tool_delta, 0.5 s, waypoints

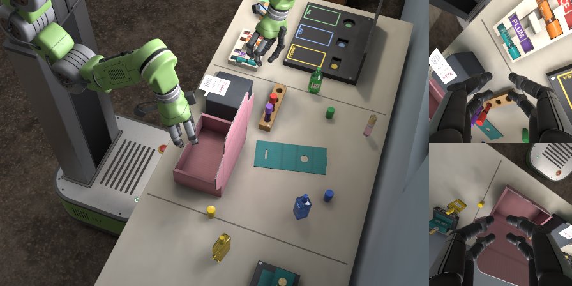R -68 1069 728, 23 97 -9, -17 13 98, 20, tips 18 -18 147, 18 18 147, -18 18 147, -18 -18 147. L 146 1194 1103, -21 96 -18, 78 28 56, 27, tips 18 21 147, 18 -22 147, -18 -22 147, -18 22 147. Base. Camera 2094, 0 83 55, 100 0 0

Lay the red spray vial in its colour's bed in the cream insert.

R500500500500500500499i500500500m500500500r500499500 L444494491511453570501t500500500i500499500m500500500r500500500 B500500500
